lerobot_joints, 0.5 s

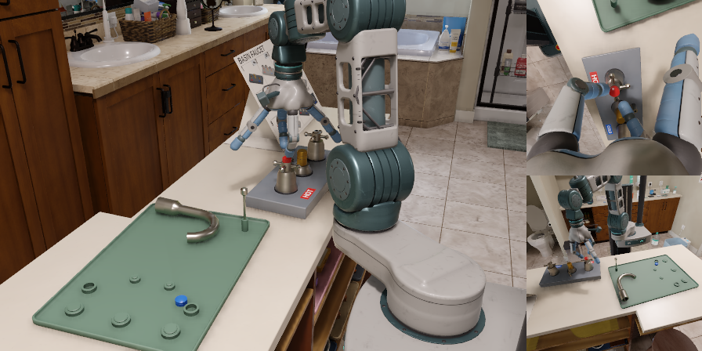R joints 39 9 3 108 -1 69 12, 410 -349 143, 0 1 -100, 51 -86 0, 28, tips 0 -24 157, 118 0 143, 0 24 157, -118 0 143. Torso joints 585. Base. Camera 83 696 589, 31 -85 -43, -94 -34 -1
{"j1.pos": 39.0, "j2.pos": 9.5, "j3.pos": 3.2, "j4.pos": 108.4, "j5.pos": -0.9, "j6.pos": 68.6, "j7.pos": 11.8, "grip.pos": 18, "thumb_x.pos": 0.0, "thumb_y.pos": -23.8, "thumb_z.pos": 157.4, "index_x.pos": 118.2, "index_y.pos": 0.0, "index_z.pos": 143.3, "middle_x.pos": 0.0, "middle_y.pos": 23.7, "middle_z.pos": 157.5, "ring_x.pos": -118.4, "ring_y.pos": 0.0, "ring_z.pos": 142.6, "t1.pos": 585.5, "forward.pos": 0.0, "left.pos": 0.0, "turn_left.pos": 0.0}

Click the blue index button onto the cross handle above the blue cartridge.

{"j1.pos": 28.9, "j2.pos": 10.9, "j3.pos": -8.7, "j4.pos": 115.4, "j5.pos": -1.4, "j6.pos": 73.5, "j7.pos": 31.9, "grip.pos": 18, "thumb_x.pos": 0.0, "thumb_y.pos": -23.8, "thumb_z.pos": 157.4, "index_x.pos": 123.6, "index_y.pos": 0.0, "index_z.pos": 139.0, "middle_x.pos": 0.0, "middle_y.pos": 23.6, "middle_z.pos": 157.3, "ring_x.pos": -123.7, "ring_y.pos": 0.0, "ring_z.pos": 138.5, "t1.pos": 585.4, "forward.pos": 0.0, "left.pos": 0.0, "turn_left.pos": 0.0}
